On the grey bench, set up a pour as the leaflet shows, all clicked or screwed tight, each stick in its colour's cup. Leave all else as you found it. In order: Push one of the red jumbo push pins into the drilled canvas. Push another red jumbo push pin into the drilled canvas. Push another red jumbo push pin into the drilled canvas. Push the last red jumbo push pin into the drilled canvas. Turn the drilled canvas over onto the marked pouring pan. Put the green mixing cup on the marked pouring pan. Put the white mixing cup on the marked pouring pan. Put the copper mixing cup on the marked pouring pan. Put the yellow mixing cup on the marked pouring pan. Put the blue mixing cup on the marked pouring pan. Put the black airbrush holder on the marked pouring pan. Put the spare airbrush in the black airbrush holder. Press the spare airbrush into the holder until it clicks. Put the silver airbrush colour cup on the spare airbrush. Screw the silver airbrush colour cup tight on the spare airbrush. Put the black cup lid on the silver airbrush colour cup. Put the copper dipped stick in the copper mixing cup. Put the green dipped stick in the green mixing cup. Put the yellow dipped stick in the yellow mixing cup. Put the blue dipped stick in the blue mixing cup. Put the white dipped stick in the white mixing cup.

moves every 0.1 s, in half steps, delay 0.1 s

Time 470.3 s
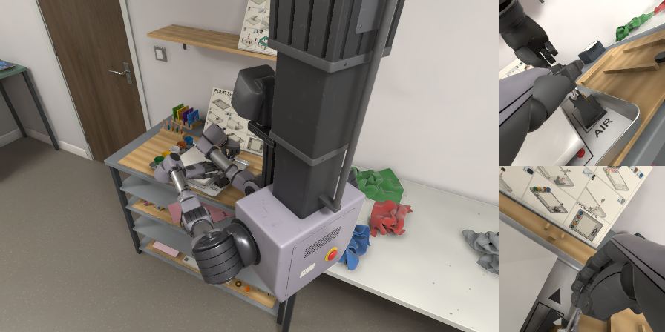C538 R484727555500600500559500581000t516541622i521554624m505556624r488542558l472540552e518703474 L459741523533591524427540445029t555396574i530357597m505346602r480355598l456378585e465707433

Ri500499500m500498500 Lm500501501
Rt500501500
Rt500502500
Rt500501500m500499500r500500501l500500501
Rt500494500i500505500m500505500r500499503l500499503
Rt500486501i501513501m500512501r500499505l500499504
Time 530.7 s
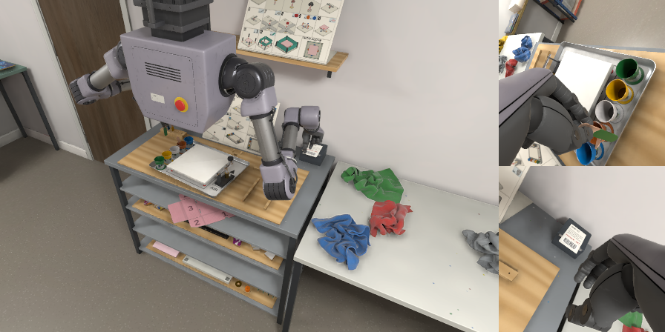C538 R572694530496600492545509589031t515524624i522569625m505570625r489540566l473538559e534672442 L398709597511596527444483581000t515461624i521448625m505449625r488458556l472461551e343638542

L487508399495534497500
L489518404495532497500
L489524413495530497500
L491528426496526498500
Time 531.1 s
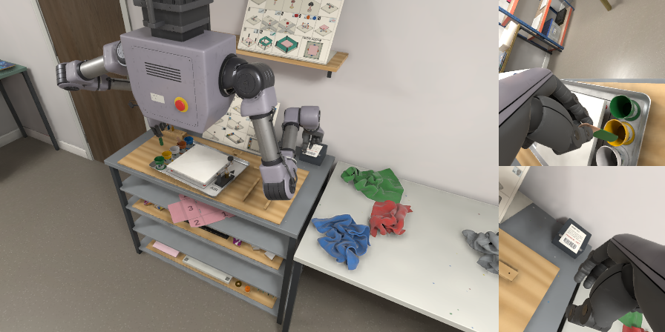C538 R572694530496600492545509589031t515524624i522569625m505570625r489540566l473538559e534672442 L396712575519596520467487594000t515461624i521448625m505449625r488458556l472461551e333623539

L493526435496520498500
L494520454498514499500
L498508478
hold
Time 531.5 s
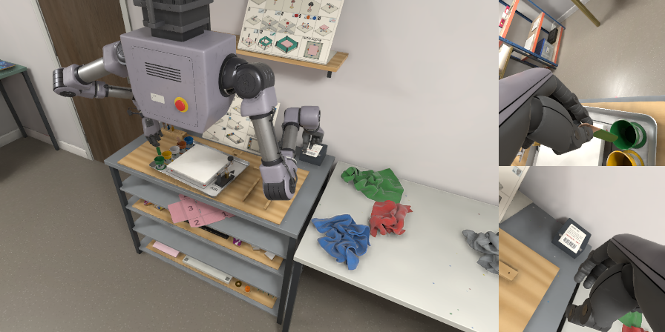C538 R572694530496600492545509589031t515524624i522569625m505570625r489540566l473538559e534672442 L395716565521596517478488597000t515461624i521448625m505449625r488458556l472461551e333626532

hold
hold
L504516502498500508500
L505532503499500515500
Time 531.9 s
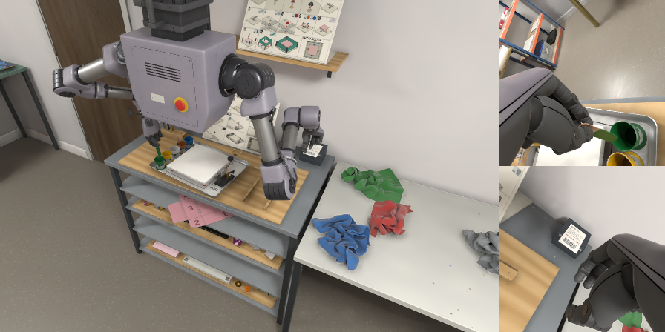C538 R572694530496600492545509589031t515524624i522569625m505570625r489540566l473538559e534672442 L395716565521596517478488597000t515461624i521448625m505449625r488458556l472461551e333626532

L511548501499498515500
L504554502499498511500
L502554501
L501548498
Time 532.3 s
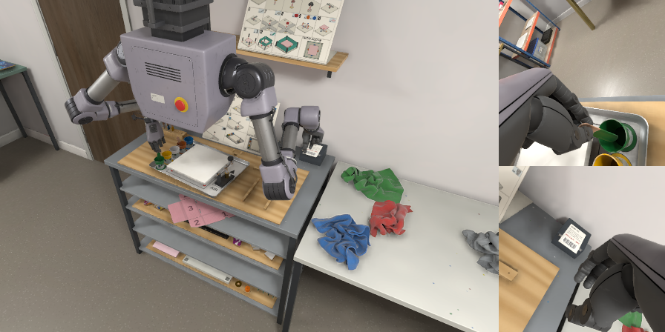C538 R572694530496600492545509589031t515524624i522569625m505570625r489540566l473538559e534672442 L396726565513598515478488597000t515461624i521448625m505449625r488458556l472461551e345648520

L500536500501500503500
L500526500
L500514500
hold
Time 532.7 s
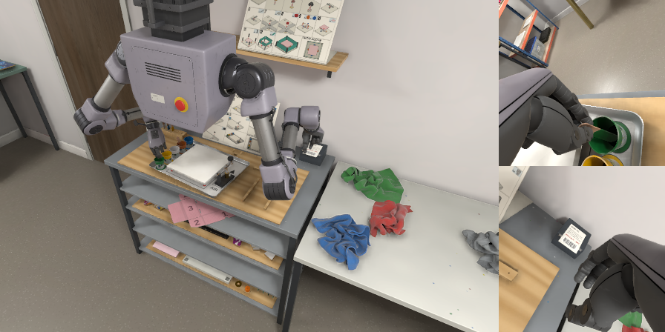C538 R572694530496600492545509589031t515524624i522569625m505570625r489540566l473538559e534672442 L396733565512598515478488597000t515461624i521448625m505449625r488458556l472461551e353657515

hold
hold
Lt501493498i500505498m500503499r500499499l500499499
Lt500498499i500502499m500501499r500499500l500499500
Lt500501500i500499500m500499500r500501500l500501500
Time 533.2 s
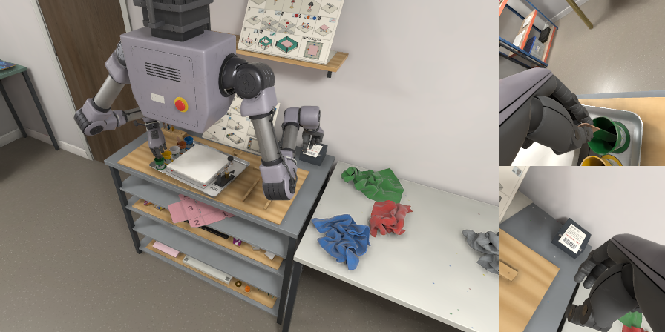C538 R572694530496600492545509589031t515524624i522569625m505570625r489540566l473538559e534672442 L396733565511598516478487597000t515461624i521448625m505449625r488458556l472460551e354657515

Lr500501501l500501501
Li500499500m500499500
Lt500501500i500499500m500499500
Lt500503500i500497500m500497500
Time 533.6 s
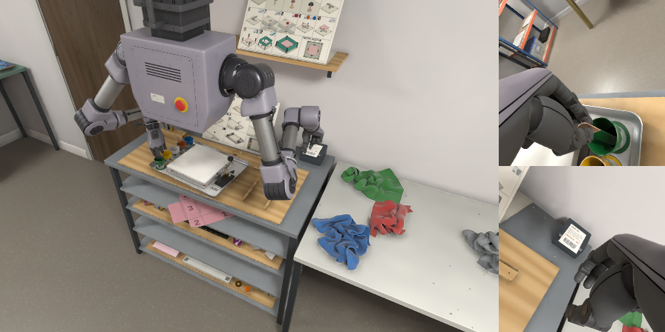C538 R572694530496600492545509589031t515524624i522569625m505570625r489540566l473538559e534672442 L396733565511598516478487597000t515462624i521447625m505447625r488458557l473461552e354657515

Lt500508500i501491500m500491500r500501502l500501502
Lt500509500i501490500m500490500r500501505l500501504
Lt500506500i501492500m500492500r500502506l500501505
Lr500501506l500501505
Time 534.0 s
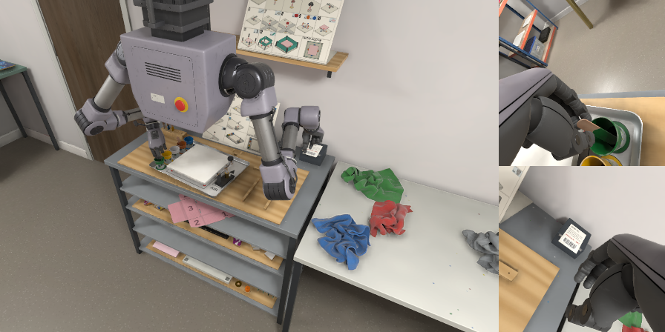C538 R572694530496600492545509589031t515524624i522569625m505570625r489540566l473538559e534672442 L396733565512598516478487597014t515469624i522440625m505440625r488459559l473462554e354657515

Lr500500504
Lr500500503l500500502
Ll500500501
Lr500500501l500500501
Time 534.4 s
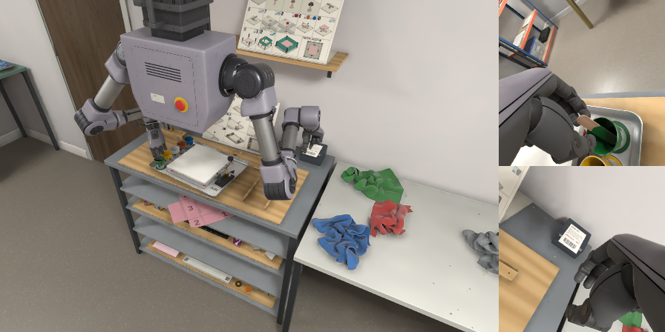C538 R572694530496600492545509589031t515524624i522569625m505570625r489540566l473538559e534672442 L396733565512598516478487597020t515471624i522436625m505436625r489460565l473463559e354657515

hold
hold
hold
L500498500
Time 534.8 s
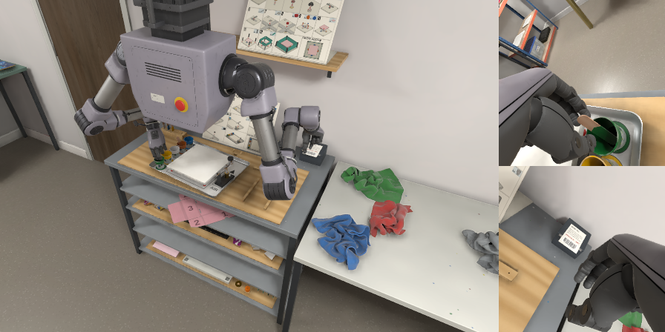C538 R572694530496600492545509589031t515524624i522569625m505570625r489540566l473538559e534672442 L396733565512598516478487597020t515471624i522436625m505436625r489460566l473463559e354657515

L502482496
L503464499500498500500
L501458523502490501500
L502464553503482499500
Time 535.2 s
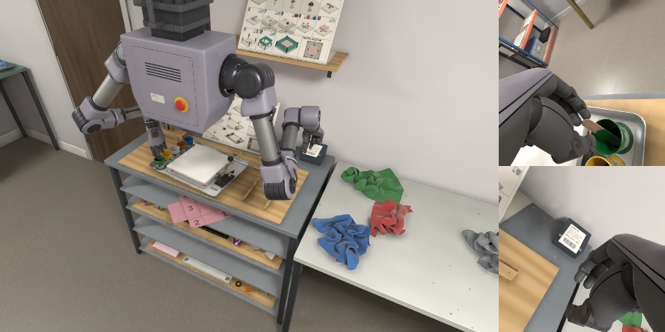C538 R572694530496600492545509589031t515524624i522569625m505570625r489540566l473538559e534672442 L396729565511598516477487597020t515471624i522436625m505436625r489460566l473463559e351654516

L502474584505474498500
L501486602505470498500
L501492615505466498500
L502494618506464497500
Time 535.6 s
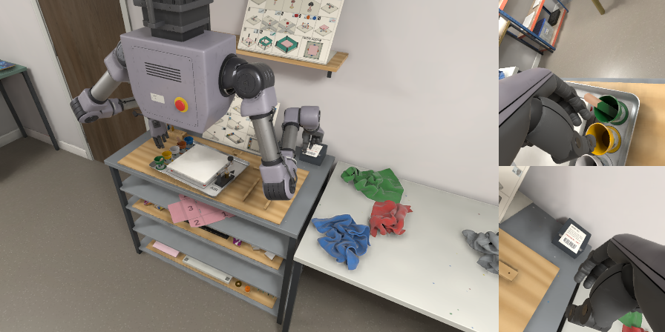C538 R572694530496600492545509589031t515524624i522569625m505570625r489540566l473538559e534672442 L397724583508597521459484590020t515471624i522436625m505436625r489460566l473463559e349651530

L498496616506464497500
L500496613505466498500
L501496615507466499500
L503494612507466499500
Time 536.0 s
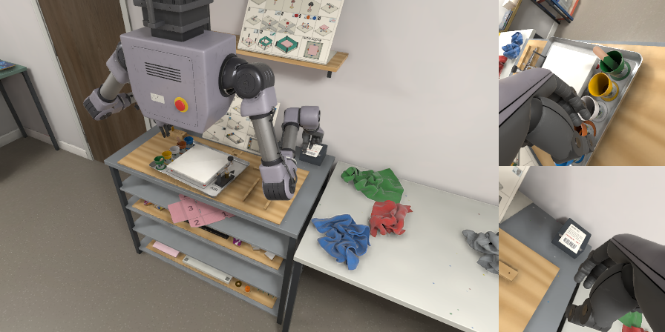C538 R571694530496600492545509589031t515524624i522569625m505570625r489540566l473538559e534672442 L396723604505597525440483578020t515471624i522436625m505436625r489460566l473463559e356654540

L501496611507464499500
L503496612507466499500
L503496607507468499500
L501494598504470500500
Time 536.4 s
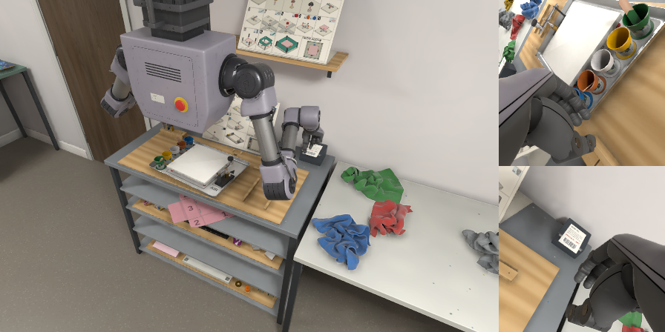C538 R572694530496600492545509589031t515524624i522569625m505570625r489540566l473538559e534672442 L396722627499596529423481560020t515471624i522436625m505436625r489460566l473463559e367657553

L501496581504476500500
L500498570504480500500
L501500541504488502500
L500500513
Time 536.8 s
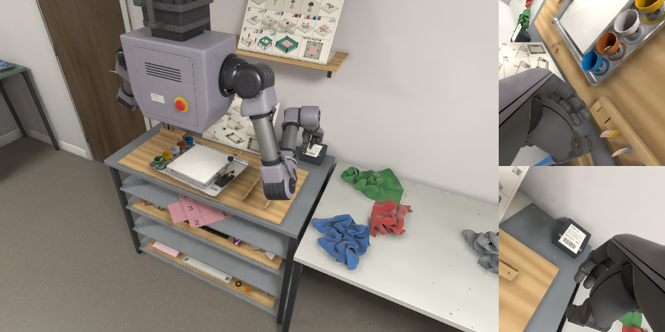C538 R572694531496600492545508589031t515524624i522569625m505570625r489540566l473538559e534672442 L396721646494595531412480544020t515471624i522436625m505436625r489460566l473463559e380655567

hold
hold
L496524498i500501500m500501500
L495546497m500499500
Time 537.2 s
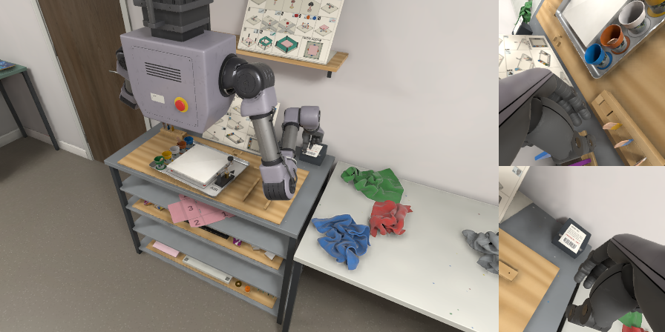C538 R572694530496600492545509589031t515524624i522569625m505570625r489540566l473538559e534672442 L396721647493595532412479543020t515471624i522436625m505436625r489460566l473463559e380655567

L496556495t501496499i500502499m500502499r500500499l500500499
L497548496502500501500t500500501i500501500m500501500r500500501l500500501
L498538499i500499500m500499500r500500501l500500501
L498530499t500498500i500501500m500501500r500500499l500499500
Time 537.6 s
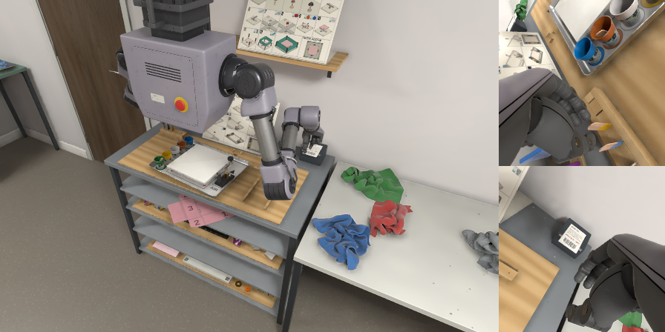C538 R572694530496600492545509589031t515524624i522569625m505570625r489540566l473538559e534672442 L395731646493594532412479543017t515470624i522438625m505437624r489460566l473463559e385655569

L500516500t500499500i500500501m500500501r500500499l500500499
Lt501497499i500501500m500501500
L500500500t501493498i500502499m500502499r500500499l500500499
Lt500499500i500500499m500501500r500500501l500500501
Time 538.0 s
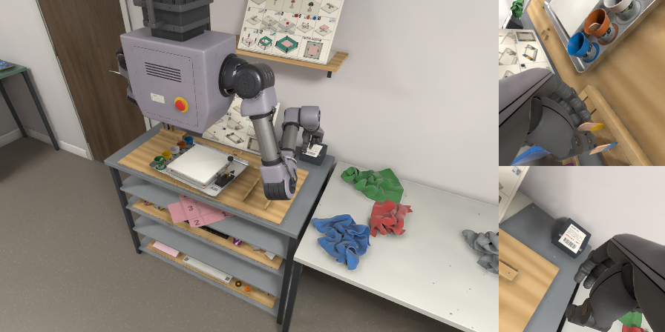C538 R572694530496600492545509589031t515524624i522569625m505570625r489540566l473538559e534672442 L395734646493594532412479543016t515469624i522438625m505437625r489460565l473462559e387655569

Lt500501501m500500501l500500501
Li500499501m500499501
hold
L501500498
hold
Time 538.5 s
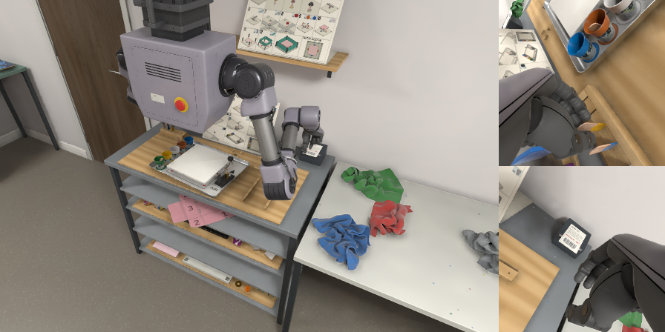C538 R572694530496600492545509589031t515524624i522569625m505570625r489540566l473538559e534672442 L395734646493594532412479543016t515468624i522438625m505438625r489460566l473462560e387655569

hold
hold
Lt500498500i500502500m500502500
Lt500494500i500505500m500505500
hold
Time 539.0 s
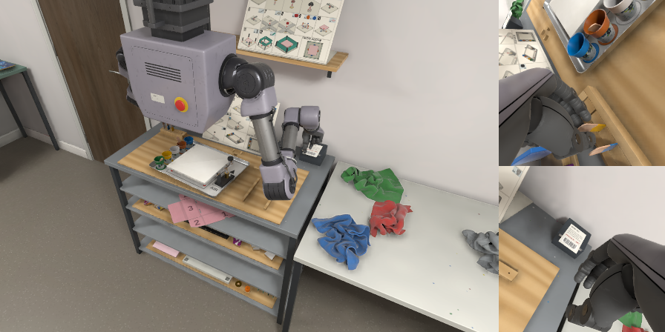C538 R572694530496600492545509589031t515524624i522569625m505570625r489540566l473538559e534672442 L395734646493594532412479543014t515468625i522439625m505438625r489460566l473462560e387655569

Lt500495500i499506500m500505500
Lt500495500i499506500m500505500
Lt500495500i499506500m500505500
Lt500495500m500505500
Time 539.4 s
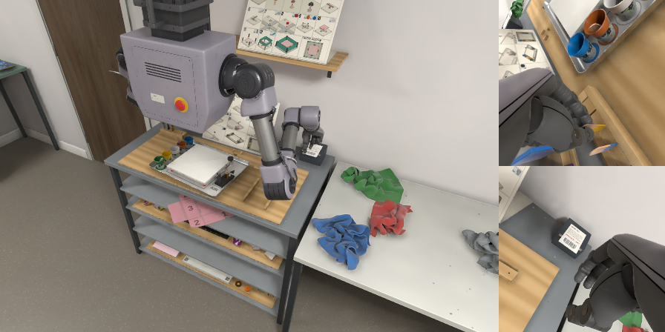C538 R572694530496600492545509589031t515524624i522569625m505570625r489540566l473538559e534672442 L395734646493594532412479543001t515461625i521445626m505445625r489460566l473462560e387655569

Lt500497499i500503499m500501499
Lt501492497i500504498m500502498r500500498l500500498
Lt501488495i500506497m500503497r500500497
Ll500500497
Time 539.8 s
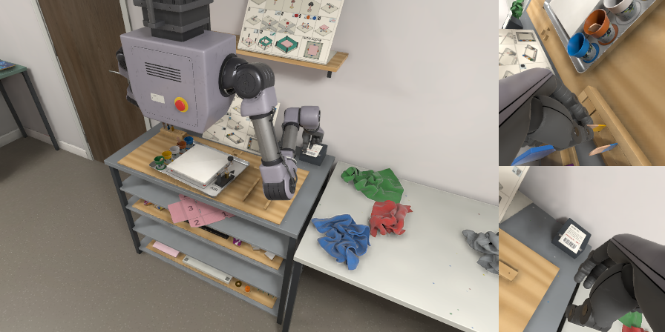C538 R572694530496600492545509589031t515524624i522569625m505570625r489540566l473538559e534672442 L395734646493594532412479543000t515460625i521447626m505446625r489460565l473462559e387655569

L499496502t501488496i499508497m500506498r500500497
L499482502r500500497l500500498
L500462500m500505498l500500498
L500444491r500500497l500500498
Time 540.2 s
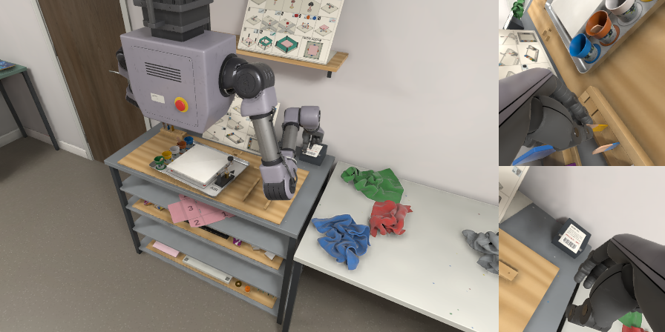C538 R572694530496600492545509589031t515524624i522569625m505570625r489540566l473538559e534672442 L395730646493594533412479543000t515460624i521447625m505447625r489460561l473462556e384656568

L501434476498502499500
L502432452499504497500r500499497l500499498
L508436428497506496500
L510448406497506496500
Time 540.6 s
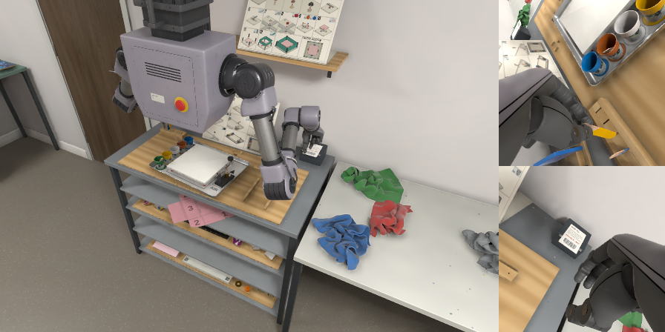C538 R572694531496600492545509589031t515524624i522569625m505570625r489540566l473538559e534672442 L396717637494594532413479545000t515459624i521447625m505447625r488459558l473462553e369655557

L513458401496508495500r500499498l500499498
L513470396496508495500
L512480394496508495500
L511488391496508495500
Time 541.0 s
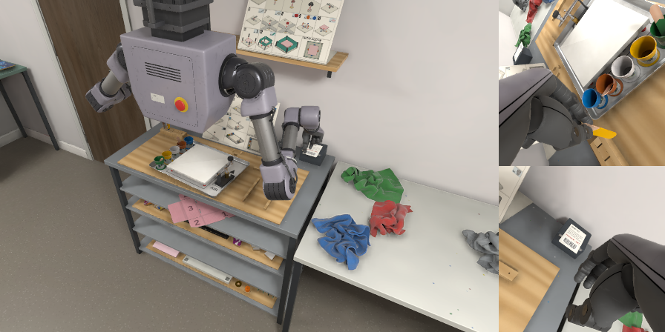C538 R572694531496600492545509589031t515524624i522569625m505570625r489540566l473538559e534672442 L399710619497595531415481549000t515459624i521447625m505447625r488458556l472461552e354649547

L514492390494510495500t502488496r500499500l500499499
L514500390494510495500
L514510395496508495500
L512520403496508495500
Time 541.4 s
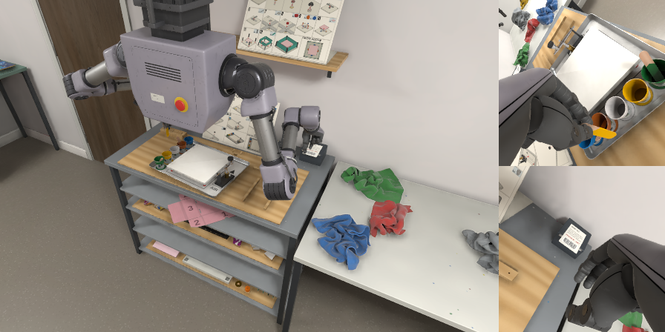C538 R572694530496600492545509589031t515524624i522569625m505570625r489540566l473538559e534672442 L402710594502596528418485556000t515459624i521447625m505447625r488457556l472460551e336629539

L510528415497506496500
L507530429497506496500
L507526443
L503516468
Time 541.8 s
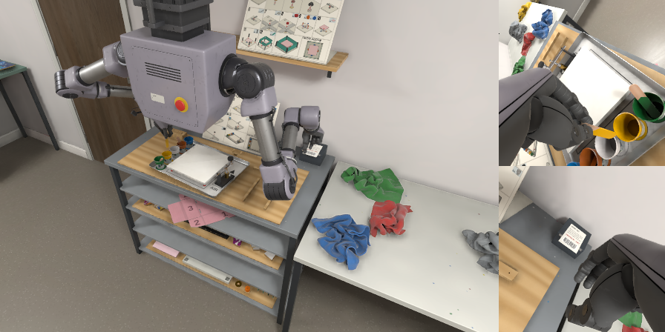C538 R572694530496600492545509589031t515524624i522569625m505570625r489540566l473538559e534672442 L404715579505596526420488559000t515459624i521447625m505447625r488457556l472460551e334629531

L502506488498502499500
hold
hold
L498514504500502509500
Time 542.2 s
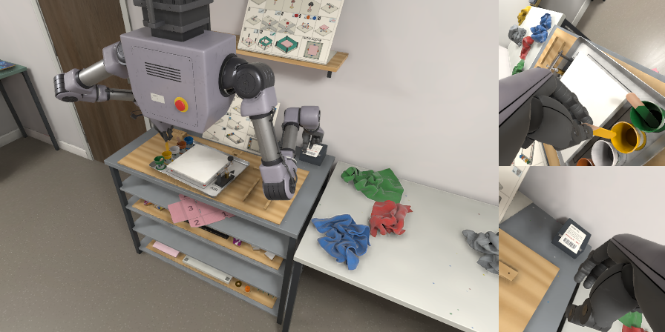C538 R572694531496600492545509589031t515524624i522569625m505570625r489540566l473538559e534672442 L405716577505597526421489560000t515459624i521447625m505447625r488457556l472460551e334630530

L495528504499504515500
L498546504497502514500
L496554503499502511500
L500554500
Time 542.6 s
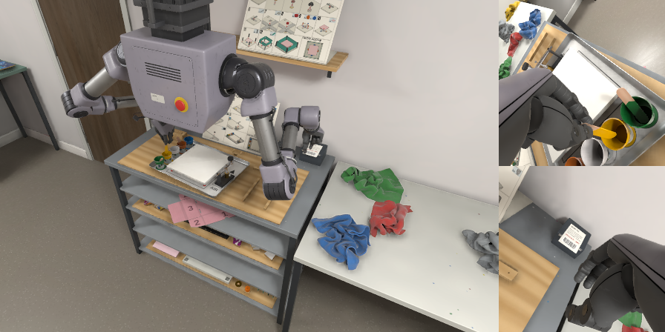C538 R572694531496600492545509589031t515524624i522569625m505570625r489540566l473538559e534672442 L403724578498597524423483562000t515459624i521447625m505447625r488457556l472460551e345648521

L503546499
L499536502
L499526502
L500514500
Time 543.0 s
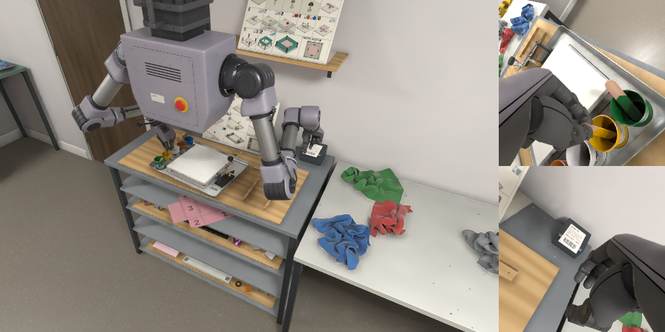C538 R572694530496600492545509589031t515524624i522569625m505570625r489540566l473538559e534672442 L403732578497597525423482562000t515459624i521447625m505447625r488457556l472460551e352656517

L500504500
L500500500
hold
Lt502491497i500506498m500503499
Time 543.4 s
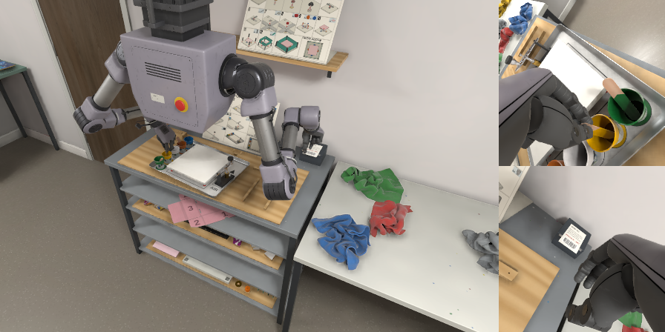C538 R572694530496600492545509589031t515524624i522569625m505570625r489540566l473538559e534672442 L403733578497597525423482562000t515459624i521447625m505447625r488457556l472460551e352656517

Lt501497499i500502499m500501499
Lt500501500i500499500m500499500
hold
Lt500501500i500499500m500499500
Lt500501500i500499500m500499500
Lt500503500i500497500m500497500
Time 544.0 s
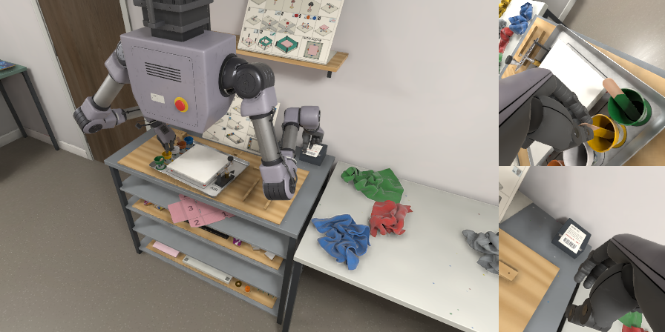C538 R572694530496600492545509589031t515524624i522569625m505570625r489540566l473538559e534672442 L403733578497597525423482562000t515461625i521445626m505445625r488457556l472460551e352656517

Lt500506500i501493500m500494500r500501503l500501502
Lt500509500i501491500m500491500r500502506l500501504
Lr500503507l500501504
Lr500501506l500501505
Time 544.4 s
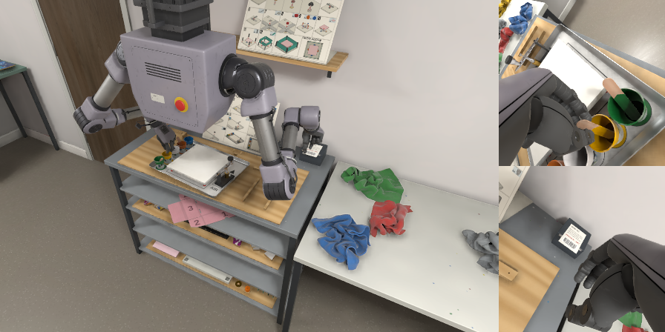C538 R572694530496600492545509589031t515524624i522569625m505570625r489540566l473538559e534672442 L403733578497597525423482562015t515468625i522438626m505438625r488459560l473461553e352656517

Lr500500504l500501504
Ll500501504
Lr500500502
hold
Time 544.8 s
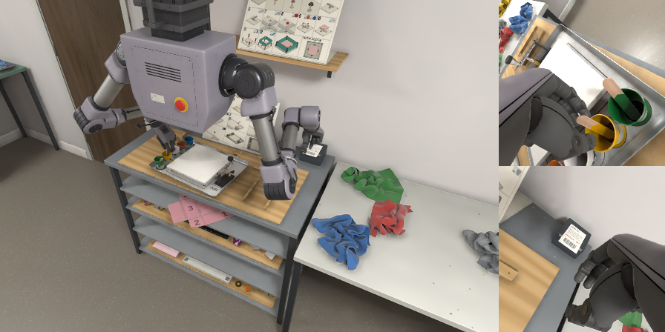C538 R572694530496600492545509589031t515524624i522569625m505570625r489540566l473538559e534672442 L403733578497597525423482562020t515470625i522436626m505436625r489460565l473462558e352656517

hold
hold
hold
hold
